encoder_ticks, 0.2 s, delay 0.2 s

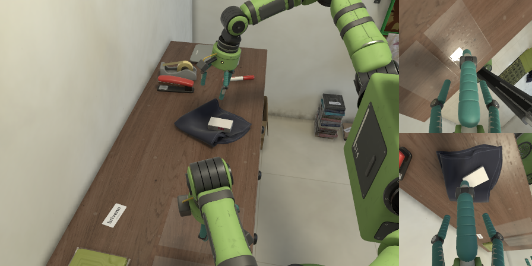R joints -31 126 20 103 112 -61 122, 480 -370 163, 17 -2 -99, -98 9 -17, 83. L joints 86 50 -82 117 -82 77 -126, 421 105 132, 0 -34 -94, -21 -92 33, 75. Torso joints 671. Camera 371 559 769, 13 -75 -65, -98 -18 1
1696,3481,2279,3224,3321,1353,3439,83,3031,2619,1116,3380,1118,2928,619,75,671

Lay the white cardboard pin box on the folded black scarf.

done
